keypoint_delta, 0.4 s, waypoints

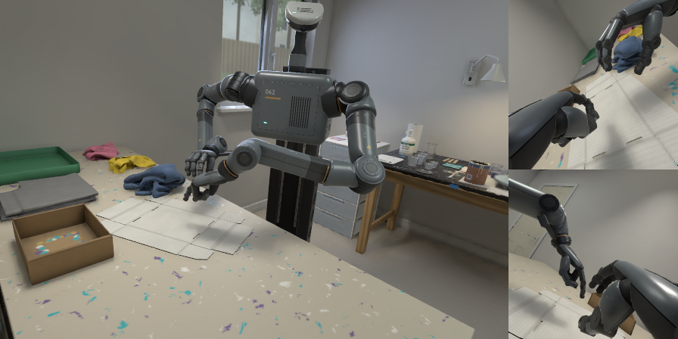R -157 353 969, -5 70 -71, -30 -69 -66, 52, tips 17 13 123, 27 81 125, 6 81 125, -16 82 121. L -128 394 835, -12 99 4, 97 13 -18, 0, tips 35 -77 94, 30 -110 121, 6 -40 65, -13 -38 60. Base. Camera 482, 2 31 95, 100 -7 0

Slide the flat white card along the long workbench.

R500500500501503503498497497t500500500i500500500m500500500r500500500 L478542512507500495507502497t501500500i500500500m500500500r500500500 B500500500
